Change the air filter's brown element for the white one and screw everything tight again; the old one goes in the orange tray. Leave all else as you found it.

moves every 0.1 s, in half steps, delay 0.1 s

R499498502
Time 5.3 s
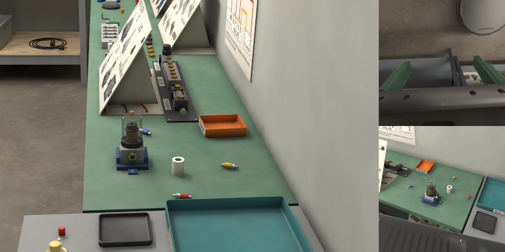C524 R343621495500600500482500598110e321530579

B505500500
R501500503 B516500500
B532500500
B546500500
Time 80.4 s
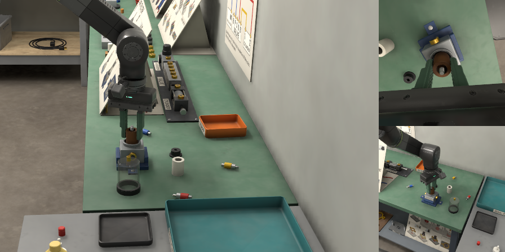C524 R469665605500600500402500521028e404542615

R497440501
R499422502
R514426514500506500500
R536448535500520500500
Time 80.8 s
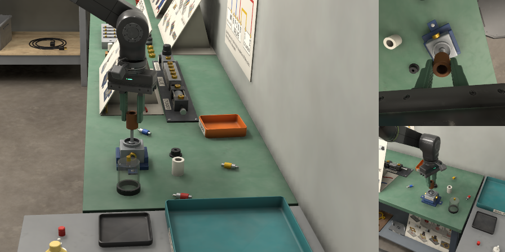C524 R470651606500600500403500523028e396537615

R560472555500530500500
R574490569500534500500
R582498575500534500500
R584502577500534500500
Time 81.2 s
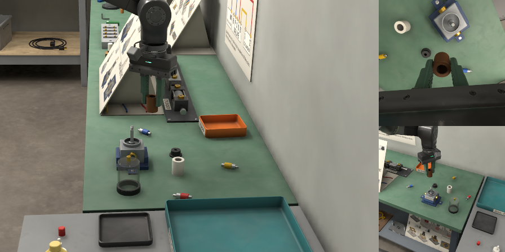C524 R483647618500600499409500542028e401541619

R582502577501534498500
R580504576501532498500
R581506574501532498500
R582512575503534499500
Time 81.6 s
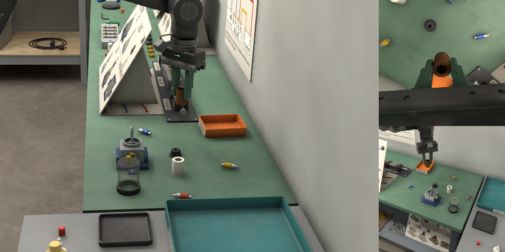C524 R501648634499600499423500563028e415551627

R581518574503534499500
R579524573501532498500
R574536569501532498500
R568550563501534498500
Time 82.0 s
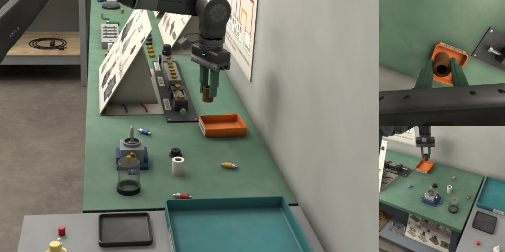C524 R519653651500600499441500581028e429567637

R551556546501534498500
R529552526501534498500
R510536508501526498500
R502516501
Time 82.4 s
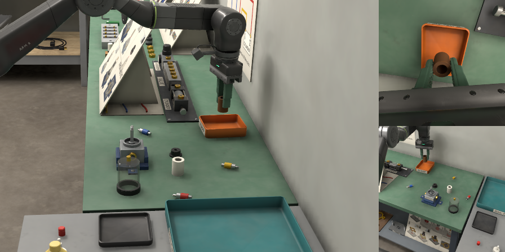C524 R528664659500600499463501593028e439585643

hold
hold
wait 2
R498520499
R498542499
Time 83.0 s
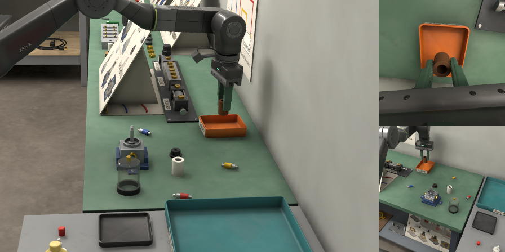C524 R529666659500600500465501594028e439586644

R498552499
R498544499
R496534499
R498520499502500501500
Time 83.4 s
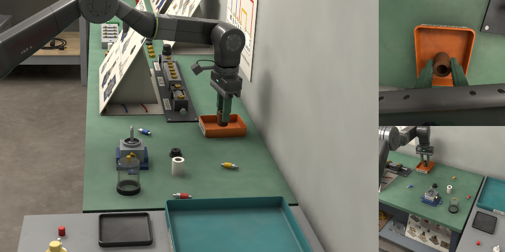C524 R529675659500600499465501594028e441590644

R498508499
hold
hold
R498500499500500500522
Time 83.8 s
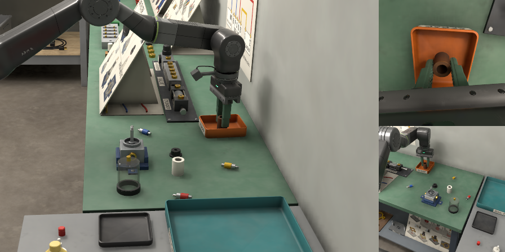C524 R529678659500600500465500594028e442591644

hold
hold
hold
hold
hold
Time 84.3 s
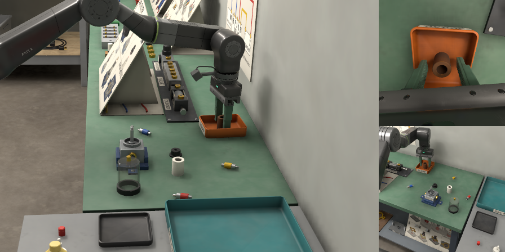C524 R529679659499600500465500594050e442591644

R498484499
R498462499
R494446489
R487446473500502500500
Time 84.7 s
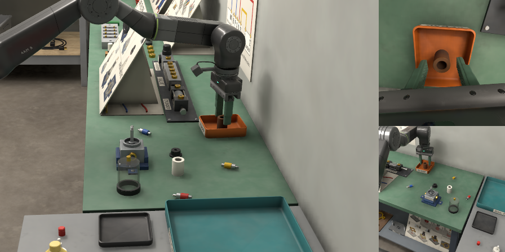C524 R528674659500600500465500594050e441590644

R476458450
R466476427500502500500
R459490413500502500500
R456496408500502500500
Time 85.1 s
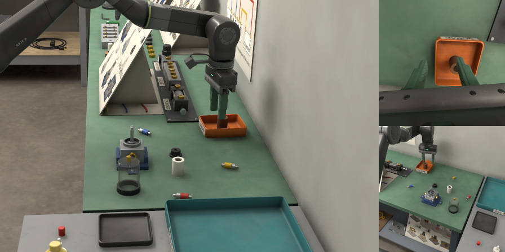C524 R523667647500600500466500594050e437578638

R456498408500502500500
R457498406
R457498406499502502500
R457498406497504501500
